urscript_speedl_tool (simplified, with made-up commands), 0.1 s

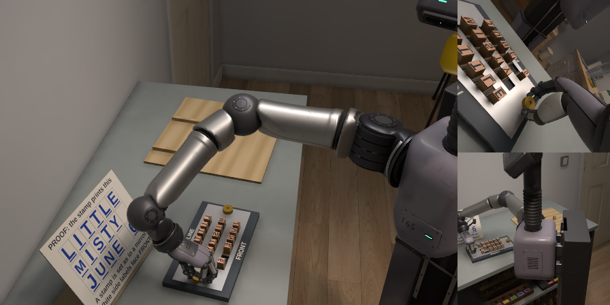R -67 900 747, 0 100 0, 98 0 -20, 20, tips 12 24 104, 20 57 105, 5 56 105, -8 34 52. Base. Camera 935, 0 61 80, 100 0 0

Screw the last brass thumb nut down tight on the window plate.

speedl(in_tool([0.007, -0.005, 0.000, 0.01, 0.01, 2.12]), a=5)
rq_move(240)
set_thumb([0.000, 0.000, 0.000])
set_index([0.000, 0.000, 0.000])
set_middle([0.000, 0.000, 0.000])
set_ring([0.000, 0.000, 0.000])
set_base([0.000, 0.000, 0.00])
